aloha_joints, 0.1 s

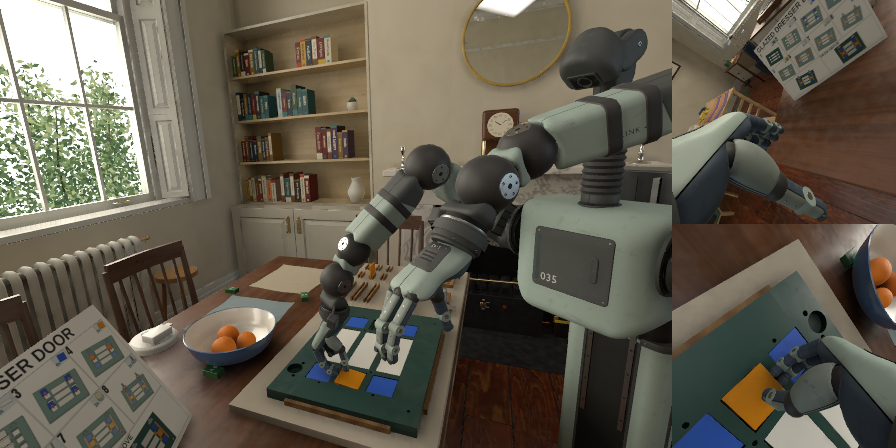R joints 128 -7 -14 94 -10 -30 53, 521 -230 60, -32 36 -88, 57 -67 -48, 14, tips 13 26 104, 20 52 105, 5 53 105, -8 34 55. L joints 157 0 30 95 29 -25 3, 553 72 303, 0 0 -100, -100 0 0, 81, tips 13 10 103, 18 -89 104, 3 -89 105, -11 -90 102. Torso joints 643. Base. Camera 802 386 539, -42 -88 -23, -90 44 -6
[2.741, 0.002, 0.530, 1.665, 0.507, -0.442, 0.051, 1.00, 0.013, 0.010, 0.103, 0.018, -0.089, 0.104, 0.003, -0.089, 0.105, -0.011, -0.090, 0.102, 2.239, -0.128, -0.238, 1.640, -0.180, -0.518, 0.919, 0.17, 0.013, 0.026, 0.104, 0.020, 0.052, 0.105, 0.005, 0.053, 0.105, -0.008, 0.034, 0.055, 0.643, 0.000, 0.000, 0.000]

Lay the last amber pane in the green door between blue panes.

[2.740, 0.002, 0.530, 1.664, 0.507, -0.442, 0.051, 1.00, 0.013, 0.010, 0.103, 0.018, -0.089, 0.104, 0.003, -0.089, 0.105, -0.011, -0.090, 0.102, 2.246, -0.139, -0.241, 1.651, -0.172, -0.501, 0.920, 0.17, 0.013, 0.026, 0.104, 0.020, 0.053, 0.105, 0.005, 0.052, 0.105, -0.008, 0.034, 0.055, 0.643, 0.000, 0.000, 0.000]
